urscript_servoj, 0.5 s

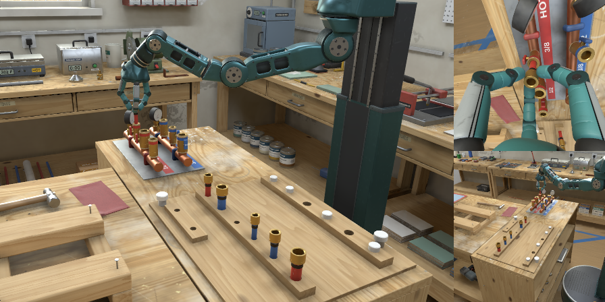R joints 26 68 51 -11 -75 -165, 667 -305 170, 7 -4 -100, -75 66 -7, 20, tips 0 -16 151, 19 11 151, -15 9 151. Torso joints 625. Base. Camera 1090 1112 594, -45 -81 -37, -88 48 3
servoj([0.4487, 1.1789, 0.8864, -0.1852, -1.3134, -2.8812])
rq_move(220)
set_thumb([0.000, -0.016, 0.151])
set_index([0.019, 0.011, 0.151])
set_middle([-0.015, 0.009, 0.151])
set_torso([0.625])
set_base([0.000, 0.000, 0.0000])

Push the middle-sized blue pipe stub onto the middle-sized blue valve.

servoj([0.3863, 1.2590, 0.8569, -0.1836, -1.3584, -2.8908])
rq_move(164)
set_thumb([0.000, -0.034, 0.152])
set_index([0.031, 0.017, 0.152])
set_middle([-0.031, 0.018, 0.152])
set_base([0.000, 0.000, 0.0002])
